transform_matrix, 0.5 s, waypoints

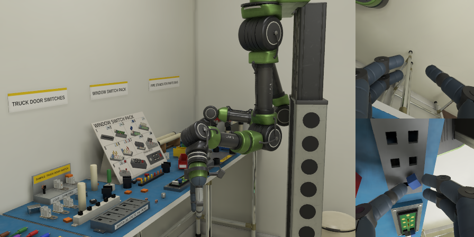R 337 -135 53, -13 34 -93, -96 18 20, 20, tips 0 -19 146, 12 18 146, -12 18 147. L 271 520 73, 0 0 -100, -22 98 0, 29, tips 0 24 145, 12 -23 146, -12 -23 146. Base. Camera 125 1670 545, 17 -97 -16, -98 -17 -1
right matrix: -0.240 -0.962 -0.132 0.337 -0.923 0.184 0.339 -0.135 -0.301 0.203 -0.932 0.053; gripper: 0.020; thumb: 0.000 -0.019 0.146; index: 0.012 0.018 0.146; middle: -0.012 0.018 0.147
left matrix: -0.975 -0.222 0.002 0.271 -0.222 0.975 -0.001 0.520 -0.002 -0.002 -1.000 0.073; gripper: 0.029; thumb: 0.000 0.024 0.145; index: 0.012 -0.023 0.146; middle: -0.012 -0.023 0.146
base: 0.000 0.000 0.000

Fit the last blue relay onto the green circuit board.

right gripper: 0.000; thumb: 0.000 -0.008 0.146; index: 0.012 0.008 0.147; middle: -0.012 0.007 0.147
left matrix: -0.975 -0.222 0.002 0.271 -0.222 0.975 -0.002 0.520 -0.001 -0.002 -1.000 0.073
